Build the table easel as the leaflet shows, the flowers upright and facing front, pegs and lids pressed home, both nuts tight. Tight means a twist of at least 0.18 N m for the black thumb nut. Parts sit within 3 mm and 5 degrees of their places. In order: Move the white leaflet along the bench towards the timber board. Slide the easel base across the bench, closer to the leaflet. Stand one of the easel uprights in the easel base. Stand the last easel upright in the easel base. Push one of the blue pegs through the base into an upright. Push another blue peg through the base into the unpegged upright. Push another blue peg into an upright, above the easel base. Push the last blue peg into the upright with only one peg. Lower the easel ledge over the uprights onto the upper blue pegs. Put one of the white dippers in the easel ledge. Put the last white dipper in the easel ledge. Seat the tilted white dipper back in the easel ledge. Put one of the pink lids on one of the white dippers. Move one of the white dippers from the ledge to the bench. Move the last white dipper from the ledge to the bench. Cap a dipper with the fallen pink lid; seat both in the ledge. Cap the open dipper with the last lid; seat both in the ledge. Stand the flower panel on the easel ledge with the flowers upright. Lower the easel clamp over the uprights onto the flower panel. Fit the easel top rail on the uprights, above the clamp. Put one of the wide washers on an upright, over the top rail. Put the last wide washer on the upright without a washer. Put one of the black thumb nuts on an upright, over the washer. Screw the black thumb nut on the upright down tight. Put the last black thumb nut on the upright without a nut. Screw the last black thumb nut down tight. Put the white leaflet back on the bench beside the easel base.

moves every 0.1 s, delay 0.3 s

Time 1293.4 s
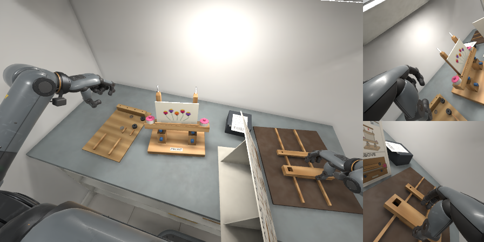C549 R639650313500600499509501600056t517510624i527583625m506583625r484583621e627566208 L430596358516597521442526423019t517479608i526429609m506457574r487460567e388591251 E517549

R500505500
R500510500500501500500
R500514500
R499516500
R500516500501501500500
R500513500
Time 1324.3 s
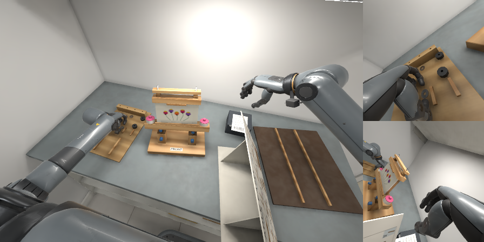C549 R567596357485597521443474578034t517522623i526572625m506573625r485572621e616580247 L420668380502600499487499401019t517479608i526429609m506457574r487460567e403602270 E517549

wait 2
Lt500495500i500504500
hold
Li500505500
Li500504500
Lt500498500i500504500
Lt500498500i500504500
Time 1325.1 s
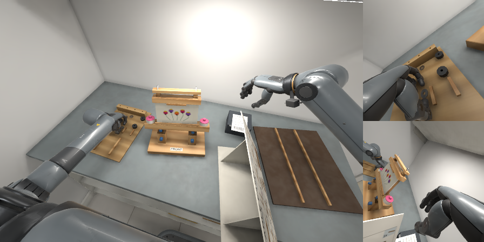C549 R567596357485597521443474578034t517522623i526572625m506573625r485572621e616580248 L419669381502600499487499401015t517476608i526432609m506457574r487460567e403603271 E517549

Lt500497500i500504500
Lt500496500i500504500
Lt500496500i500504500
Lt500496500i500504500
Lt500501500i500501500
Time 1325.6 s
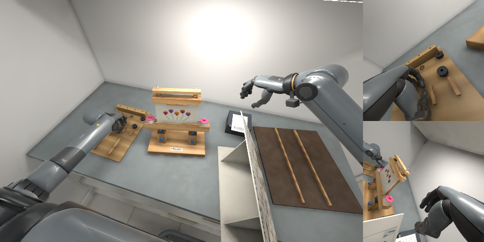C549 R567596357485597521443474578034t517522623i526572625m506573625r485572621e616580248 L419669381502600499487499401010t518473607i525437608m506457574r487460567e403603271 E517549

Lt500498499i500502499m500500499r500500498
Lt500497499i500503498m500500497r500500497
L500502499t501496499
Li500504499m500500497r500500497
Li500504498m500500497r500500497
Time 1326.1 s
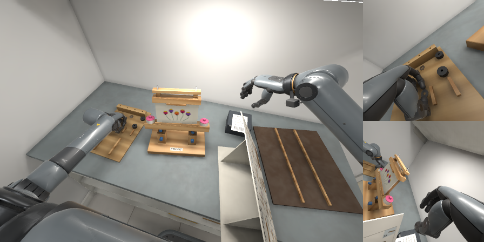C549 R567596357485597521443474578034t517522623i526572625m506573625r485572621e616580247 L419669381502600499487499401007t517472607i525440609m506457574r487460566e403603270 E517549

Lt500496499m500500497r500500497
hold
Lm500500497r500500497
L499501500
L499499500
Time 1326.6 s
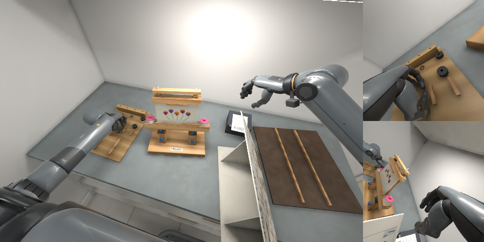C549 R567596357485597521443474578034t517522623i526572625m506573625r485572621e616580248 L419669381502600499487499401007t517471608i525440609m506457569r487459562e403603270 E517549

L500493500m500499498r500499499
L502485499
L507475498500502500500
L512465497500503499500
L517457495500503498500
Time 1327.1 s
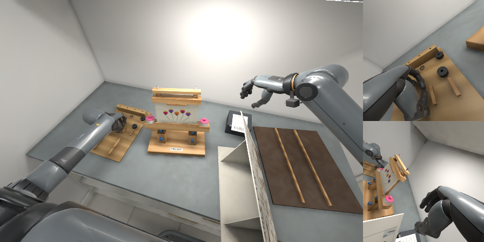C549 R567596357485597521443474578034t517522623i526572625m506573625r485572621e616580247 L420668380502600499487499401007t517471608i525440609m506456566r487459559e402602270 E517549

L521452494499504498500
L523449493500505498500
L523448492501505497500
L523448491501504496500
L523448492502504497500
